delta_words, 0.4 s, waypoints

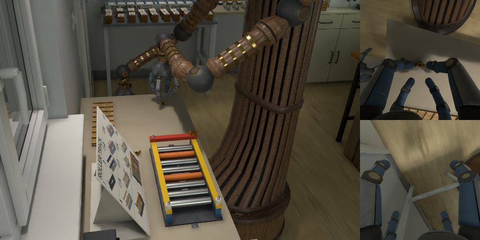R -295 1194 2042, 0 100 0, 55 0 -84, 195, tips 0 -110 179, 109 0 179, 0 109 179, -109 0 179. L -55 904 1776, 0 100 0, 94 0 -34, 52, tips 0 36 179, 36 0 179, 0 -35 179, -35 -1 179. Base. Camera 1753, 2 51 86, 100 -3 0

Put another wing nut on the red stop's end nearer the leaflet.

R right 0i500500500m500500500r500500500 L down 32 ccw 1 close 19t500490499i489500499m500509499r510501499 B500500500
